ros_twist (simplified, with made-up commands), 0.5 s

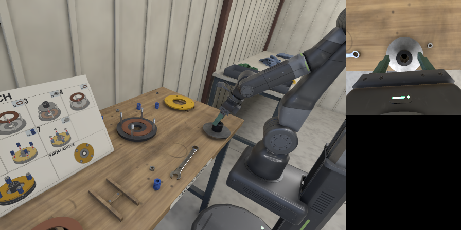R 317 -17 77, 31 2 -95, 6 -100 0, 78. Base. Camera 71 816 536, 45 -75 -49, -81 -57 13

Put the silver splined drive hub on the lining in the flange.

twist: {linear: {x: -0.002, y: -0.001, z: -0.070}, angular: {x: 0.00, y: 0.00, z: 0.00}}
gripper: {position: 0.078}
cmd_vel: {linear: {x: 0.000, y: 0.000}, angular: {z: 0.000}}
